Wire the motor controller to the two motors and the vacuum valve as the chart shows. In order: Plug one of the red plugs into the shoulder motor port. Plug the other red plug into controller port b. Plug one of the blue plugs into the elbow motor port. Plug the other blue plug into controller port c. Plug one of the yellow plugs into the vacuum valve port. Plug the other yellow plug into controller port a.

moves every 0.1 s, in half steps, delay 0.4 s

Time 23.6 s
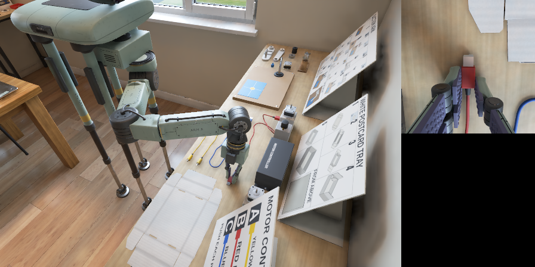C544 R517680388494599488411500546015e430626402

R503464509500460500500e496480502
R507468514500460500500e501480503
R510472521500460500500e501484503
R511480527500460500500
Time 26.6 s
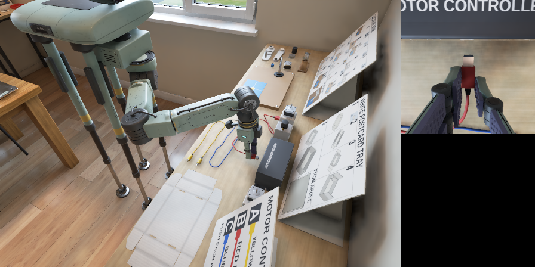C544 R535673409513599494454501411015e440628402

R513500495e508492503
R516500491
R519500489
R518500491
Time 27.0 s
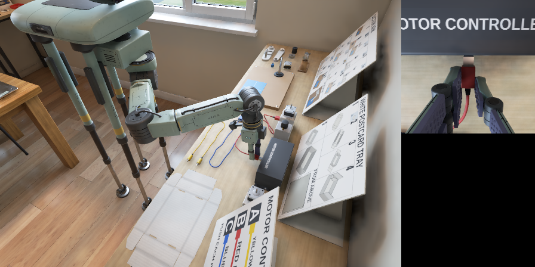C544 R539673407512599494454500411015e444628403

R517502490498500496500
R513502492
hold
R505502496
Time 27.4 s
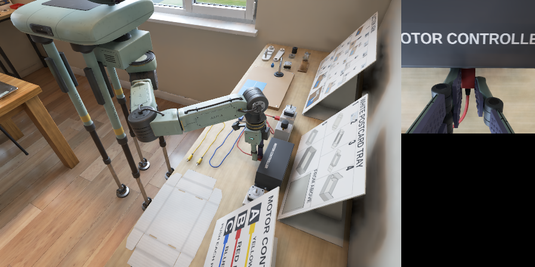C544 R541673406511599494454500411015e446627404

R498502499
R497502501
hold
hold
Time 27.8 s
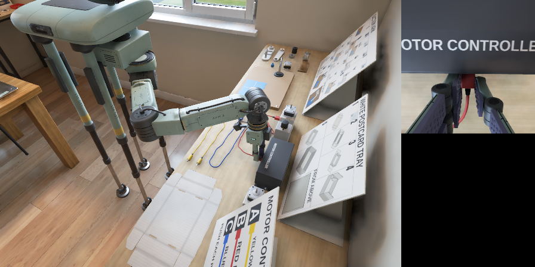C544 R542673406511599494454500411015e446627404

R500500500500500500511
hold
hold
hold
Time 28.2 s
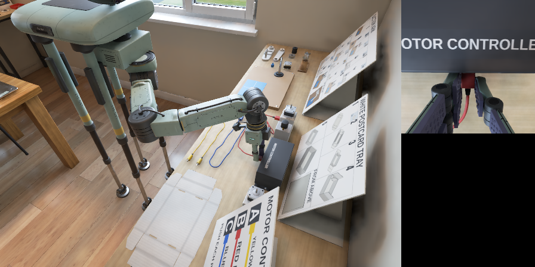C544 R542673406513599493454500411015e445628403

R497496501
R493480503498498496500
R487462505494492491500
R481454511488486482500
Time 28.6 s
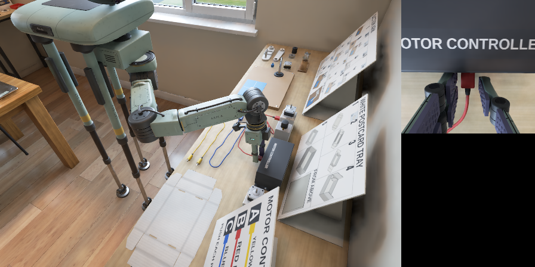C544 R542673406513599493454500411026e445628403

R477462513482482476500e435490492
R470470516479480474500
R465476520478478475500
R468486529478478475500
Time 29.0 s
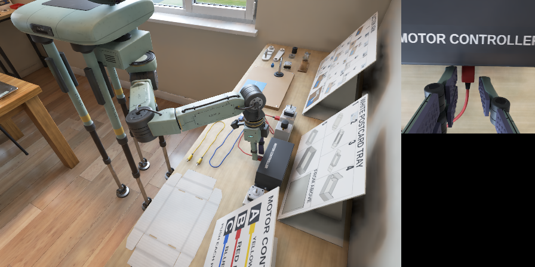C544 R540668406517598491457499410026e439626402

R475492536477478477500
R484494542474476478500
R493496543475478480500e460508502
R498498547473476482500
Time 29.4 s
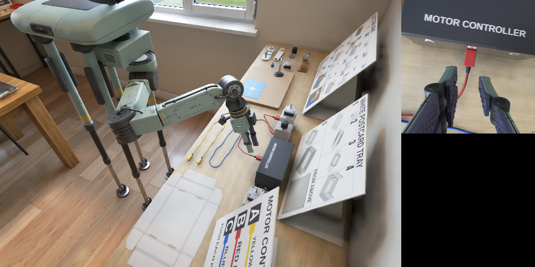C544 R534662410537591480470491405026e423627401

R503496546472476484500
R505496547472474488500
R508496546471474493500
R509498544473472501500
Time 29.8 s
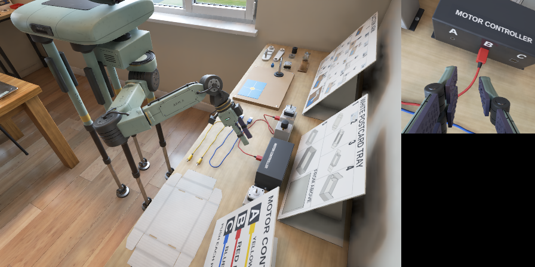C544 R531661419554579472483477404026e415629402

R511498544476470508500e523470501
R510498543480470515500e529458503
R510498543484472520500e537454503
R513500542490472525500e543456505
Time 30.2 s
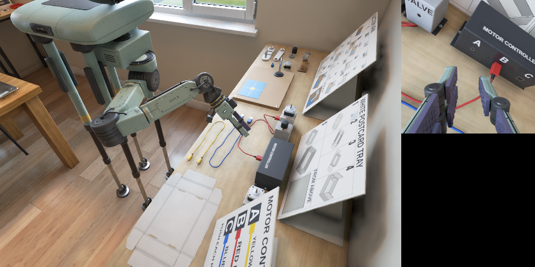C544 R532660429566568468499458409026e415628402

R513502542495472528500
R513502542499474531500
R514502541503476531500
R514504541505476532500
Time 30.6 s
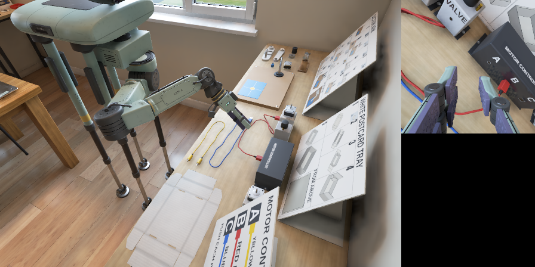C544 R534660438564572472522447418026e423619402

R514506541506474533500
R514510541508476532500
R515510539510476531500
R515510539511476529500
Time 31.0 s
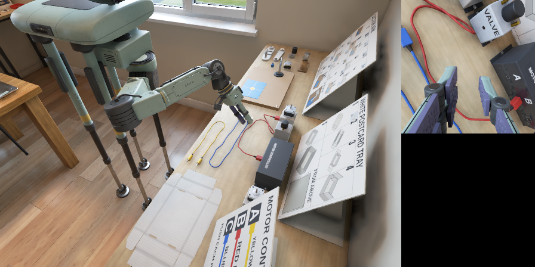C544 R537660446551584482548455425026e434614404

R515510539513476531500e565506515
R515512539514478529500e564508516
R513512538514478526500e563514518
R510510531513482521500e548512515
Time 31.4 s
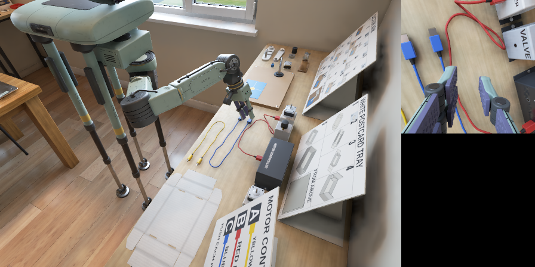C544 R540662455532595495569473433026e448614406

R508508524510488514500
R505504513504494508500
hold
hold
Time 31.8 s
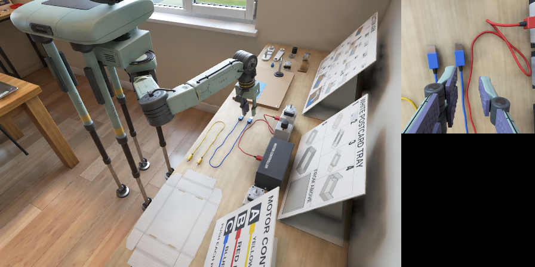C544 R542664463513599508583494444026e460616410

hold
R499528497492498504500
R499556497483496510500
R500564500483496510500
